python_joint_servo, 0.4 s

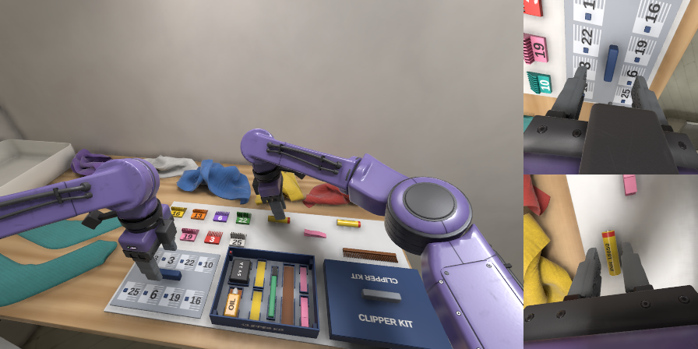R joints 107 6 69 56 -33 -121 8, 593 -87 53, -5 -27 -96, -98 19 0, 29. L joints 125 53 67 116 -37 -103 -10, 437 188 81, 0 0 -100, -98 19 0, 60. Torso joints 545. Base. Camera 137 -5 516, 80 -5 -59, -6 -100 0
right.servo_j([1.862, 0.109, 1.209, 0.980, -0.577, -2.112, 0.134])
right.gripper.move(0.029)
left.servo_j([2.176, 0.917, 1.164, 2.029, -0.650, -1.805, -0.176])
left.gripper.move(0.060)
torso.move(0.545)
base.move(0.000, 0.000, 0.000)

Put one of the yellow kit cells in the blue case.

right.servo_j([1.822, 0.111, 1.191, 0.992, -0.634, -2.042, 0.108])
